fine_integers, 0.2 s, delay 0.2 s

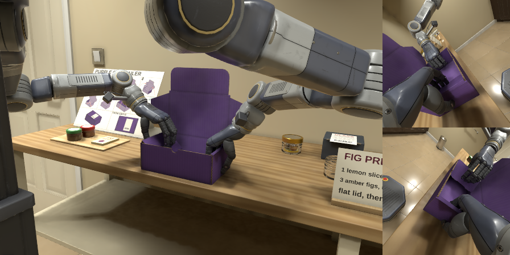R 465 -108 20, 0 -4 -100, 0 100 -4, 4, tips 15 39 121, 21 58 123, 5 59 123, -12 59 121, -27 62 109. L 463 97 61, 1 -19 -98, -2 98 -19, 44, tips 15 -18 125, 21 -76 125, 4 -78 125, -12 -75 122, -28 -77 110. Base. Camera -258 -387 329, 86 45 -23, 46 -89 2
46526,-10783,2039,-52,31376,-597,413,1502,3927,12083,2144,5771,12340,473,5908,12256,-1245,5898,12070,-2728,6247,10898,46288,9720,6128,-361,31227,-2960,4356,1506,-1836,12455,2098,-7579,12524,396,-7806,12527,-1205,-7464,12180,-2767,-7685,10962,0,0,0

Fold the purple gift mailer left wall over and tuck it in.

46346,-11001,881,-135,31457,-809,0,1823,5974,11182,2057,4713,11956,475,5694,12195,-1223,5675,11967,-2698,6295,10858,46261,10240,4686,-449,30864,-2723,2872,1617,-2812,12303,2111,-6862,12422,396,-7360,12526,-1203,-6963,12178,-2771,-7165,10962,-2,0,1
